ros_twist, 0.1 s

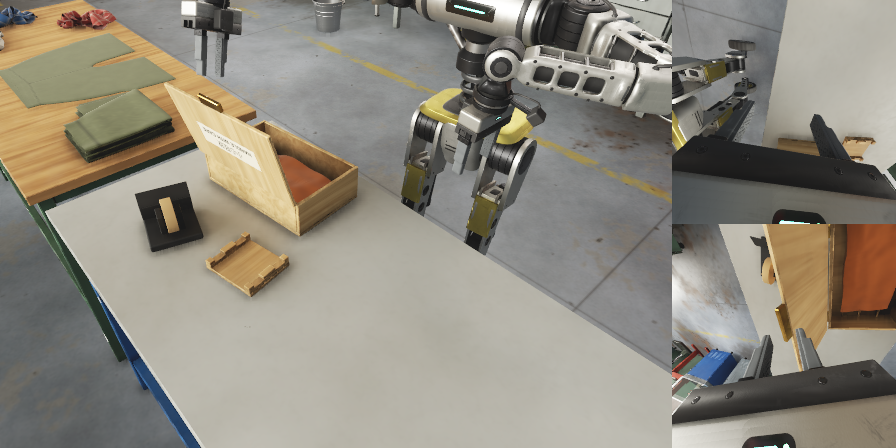R 593 -296 369, 37 18 -91, -93 1 -37, 33. L 341 180 244, -2 -9 -100, 99 -12 -1, 79. Base. Camera 1126 526 780, -56 -51 -66, -67 74 0

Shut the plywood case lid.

right_twist: {linear: {x: 0.062, y: -0.006, z: 0.002}, angular: {x: 0.00, y: 0.00, z: 0.00}}
right_gripper: {position: 0.033}
left_twist: {linear: {x: 0.000, y: 0.000, z: 0.000}, angular: {x: 0.00, y: 0.00, z: 0.00}}
left_gripper: {position: 0.079}
cmd_vel: {linear: {x: -0.065, y: 0.000}, angular: {z: 0.00}}
